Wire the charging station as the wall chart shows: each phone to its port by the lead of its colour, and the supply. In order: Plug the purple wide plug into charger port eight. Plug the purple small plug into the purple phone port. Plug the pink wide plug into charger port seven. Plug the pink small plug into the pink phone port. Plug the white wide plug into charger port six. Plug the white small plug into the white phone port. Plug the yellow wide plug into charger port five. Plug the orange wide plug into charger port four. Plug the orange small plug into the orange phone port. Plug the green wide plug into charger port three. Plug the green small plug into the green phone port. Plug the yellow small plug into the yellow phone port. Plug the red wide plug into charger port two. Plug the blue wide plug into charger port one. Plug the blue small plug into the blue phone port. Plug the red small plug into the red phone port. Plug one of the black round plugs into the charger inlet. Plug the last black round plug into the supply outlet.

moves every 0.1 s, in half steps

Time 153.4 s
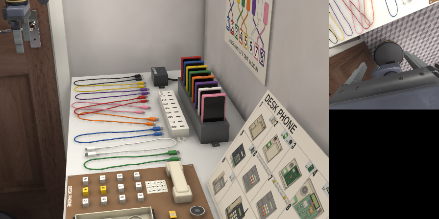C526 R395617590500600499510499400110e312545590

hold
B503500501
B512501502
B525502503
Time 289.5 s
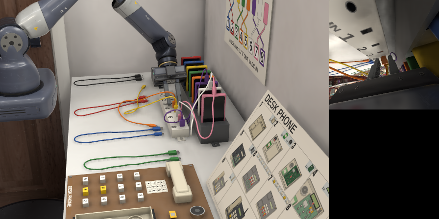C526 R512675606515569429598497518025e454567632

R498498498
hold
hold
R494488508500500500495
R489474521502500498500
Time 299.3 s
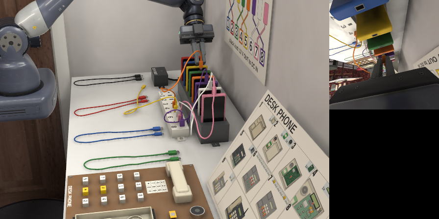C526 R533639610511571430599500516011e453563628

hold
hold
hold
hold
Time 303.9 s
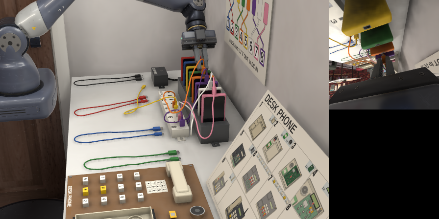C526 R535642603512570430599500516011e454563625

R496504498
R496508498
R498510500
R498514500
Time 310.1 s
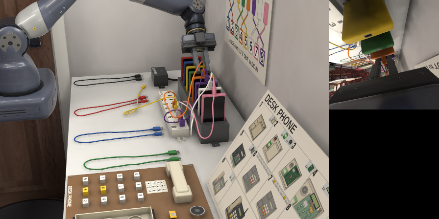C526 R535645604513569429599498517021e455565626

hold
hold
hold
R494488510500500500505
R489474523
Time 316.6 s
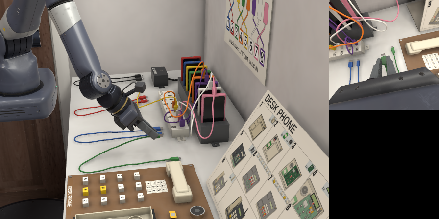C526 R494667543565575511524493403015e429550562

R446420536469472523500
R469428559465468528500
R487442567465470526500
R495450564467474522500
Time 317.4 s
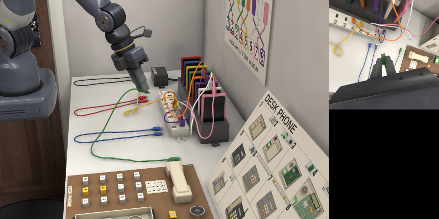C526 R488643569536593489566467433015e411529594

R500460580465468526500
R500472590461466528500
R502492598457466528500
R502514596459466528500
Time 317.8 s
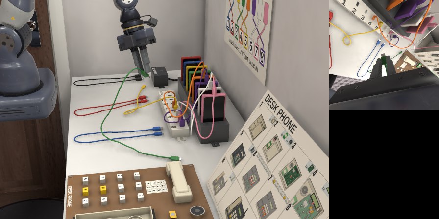C526 R488639589522592468587466463015e411528605

R502534594459464528500
R502544592459464528500
R504548590459466528500
R510550588461466528500
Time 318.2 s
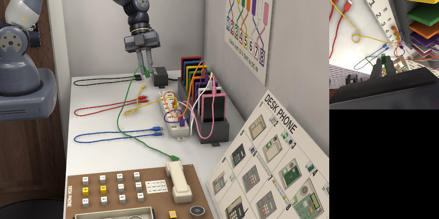C526 R489648609515582445598480496015e425535620

R524554587463468526500
R540556578467472522500
R556556552479480515500
R565554523488488509500
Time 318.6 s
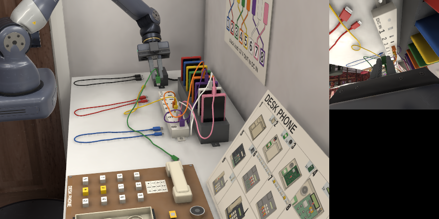C526 R497659623515572432599495516015e440552637

R554548496
R537540482500498500500
R521528481
R511516483
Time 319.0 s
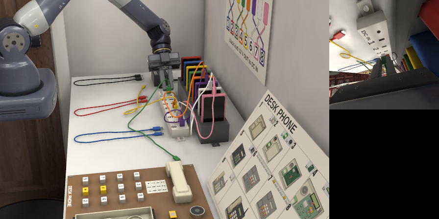C526 R507668621515571431598497518015e448562638

R504504492
R500500496
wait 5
R498498496
hold
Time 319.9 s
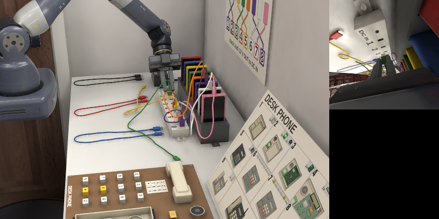C526 R507669620515571431598497518015e449562638

hold
hold
R500500496
R502500492
R504500490
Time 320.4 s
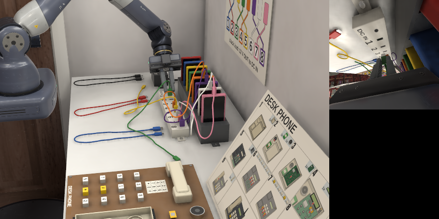C526 R508669619515571431598497518015e449562637

R504500490
R504500490
R503500488
R503500488498500500500
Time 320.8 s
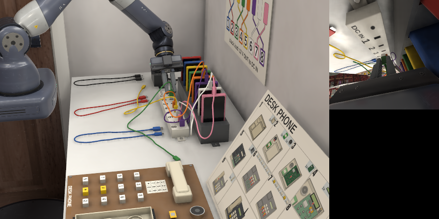C526 R509669617515571431598497518015e450563636

R504500490
R504500490
R504502490
R502504490
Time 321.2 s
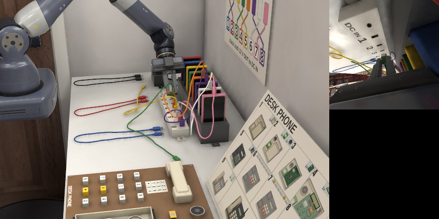C526 R510670615515570430598497518015e451563635

R502506492
R500508496
R500508498
R498510498
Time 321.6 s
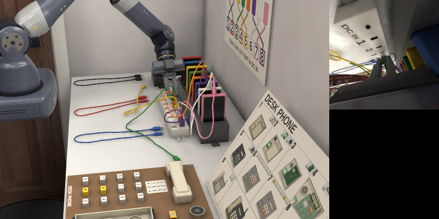C526 R510672614515570430598497518015e452565635

R498510498
R498510498
R498512500
R500516500
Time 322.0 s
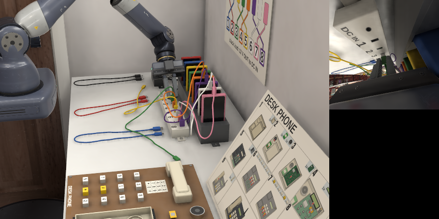C526 R510673614515569429598497518015e452566636

R500520498
R500500498502500500500
hold
hold
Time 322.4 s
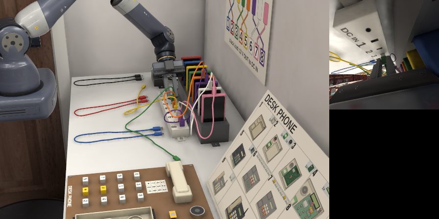C526 R510673614515569429598497518015e452566636

hold
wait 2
R498496498
R500494498
hold
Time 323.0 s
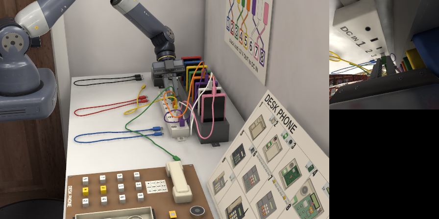C526 R511672614515569430598497518015e452566636

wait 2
R498496500
R498492500
R496492500
R496498500
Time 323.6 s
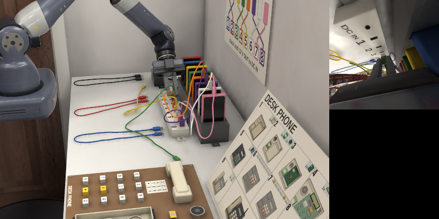C526 R510671615515569430598497518015e452565636

R496504500
R496508500
R498510500502500500500
R498510498
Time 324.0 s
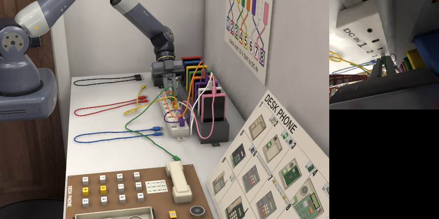C526 R510673615515569430598497518015e452566636

R498508498
R498510498
R498514498
R498516498
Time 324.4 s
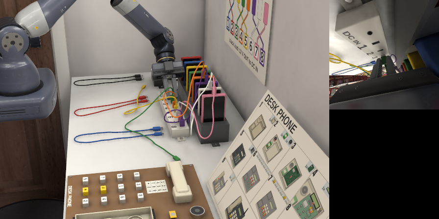C526 R510674615516569429598496518015e453567636

R498518498
R498520498
R498516498
hold
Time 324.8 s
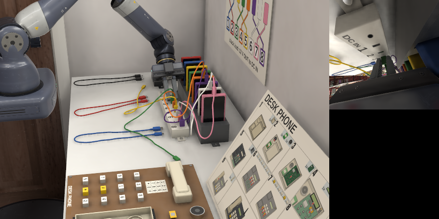C526 R510675615516569429598497518015e453568637

R500500498500500500500
R500500498504500500500
R500500498504500500500
hold
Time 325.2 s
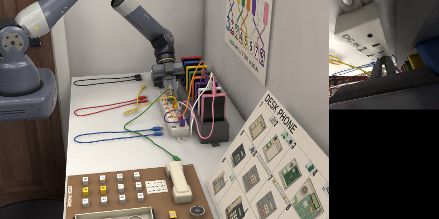C526 R510675615515569430598497518015e453567636

hold
hold
R498500500500500500510
hold
hold
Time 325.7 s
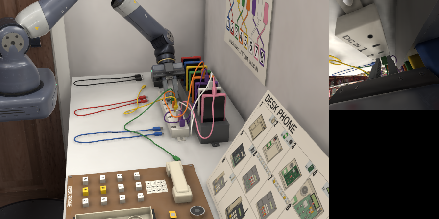C526 R510675615515569429598497518024e453568637

R500498498
hold
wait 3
R494490508500500500497
R489476519
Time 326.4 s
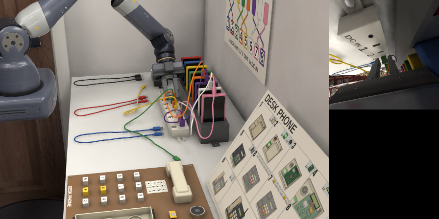C526 R510674616515569429598497518024e453567637

R481450525500500496500
R477426521502500490500
R480416493505508476500
R484420461508518464500
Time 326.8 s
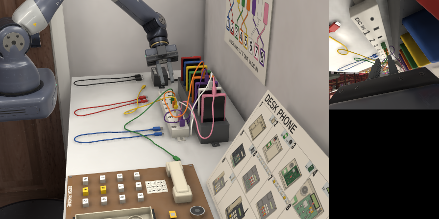C526 R506658618521568430598484514022e444556636

R491434444510522456500
R495448444512524449500
R498454446514526447500
R498456450516526449500
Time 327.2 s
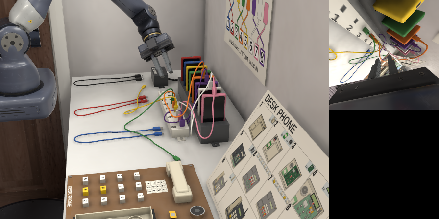C526 R505647606534565432585448493022e436544628

R498458452518524451500
R498460450522524451500
R496464448524524453500
R495466444524526453500
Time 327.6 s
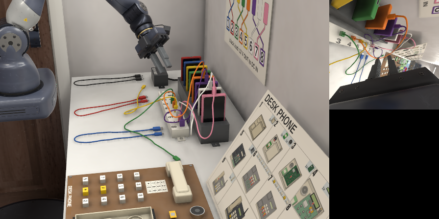C526 R505639595545562436559425469022e428537620

R495472440526528453500
R495480438528528455500
R495492436528528459500
R493502432530530461500
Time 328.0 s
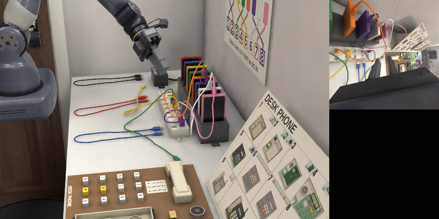C526 R504636582551559438523421443022e423534613

R493514432532532463500
R493522436532532465500
R493530436534534464500
R493532436537534466500
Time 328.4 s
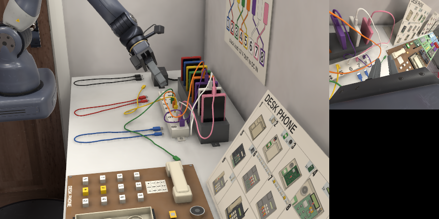C526 R502641568552561441487437424022e425534605

R493534440537534468500
R493534440537534470500
R497536442537534470500
R501538444537534470500
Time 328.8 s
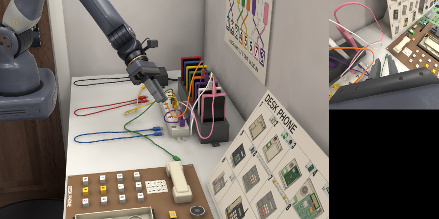C526 R502649555552565445455466417022e429537597

R508544446537534472500
R515548443537534474500
R524554445531530479500
R528556449521522485500
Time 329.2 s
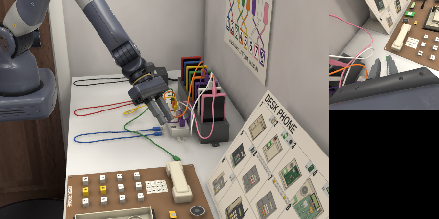C526 R505659544551569449435494425022e437544587

R528550457512514491500
R527540467
R517524481502502500500
R510514490
